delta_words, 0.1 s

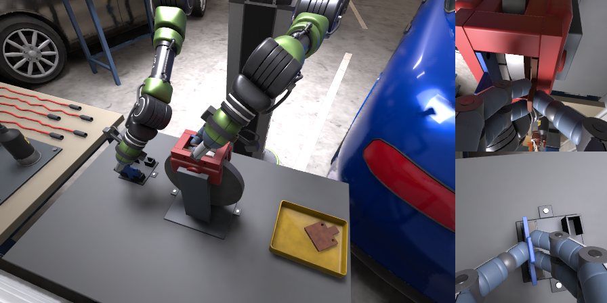R -301 582 470, -43 86 28, 37 -11 92, 0, tips 0 -8 144, 12 7 146, -12 7 146. L -54 387 361, -48 83 29, -38 10 -92, 0, tips 0 8 145, 12 -7 146, -12 -7 146. Base. Camera 675, 3 74 67, 100 -3 0

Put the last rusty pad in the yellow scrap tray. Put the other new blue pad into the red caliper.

R up 4t500525484i500478488m500480489 L right 1 up 17t500474484i500521488m500521488 B500500500
